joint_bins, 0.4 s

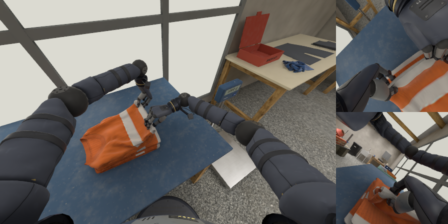R joints 60 15 -74 63 139 -71 -92, 473 89 917, -29 57 -77, -35 68 64, 3, tips 16 39 123, 22 58 126, 5 56 126, -10 43 56, -22 42 51. L joints 83 16 -90 52 85 -87 -27, 620 165 917, -29 57 -77, -35 68 64, 2, tips 17 -37 124, 26 -56 126, 1 -53 124, -10 -43 56, -22 -42 51. Torso joints 700. Base. Head 0 48. Camera 129 0 1409, 67 0 -74, 0 -100 0

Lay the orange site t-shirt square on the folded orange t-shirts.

126 127 130 124 129 125 124 0 128 128 128 128 128 128 128 128 128 128 128 128 128 128 128 127 123 127 122 127 127 126 0 128 128 128 128 128 128 128 128 128 128 128 128 128 128 128 128 128 128 128 128 128
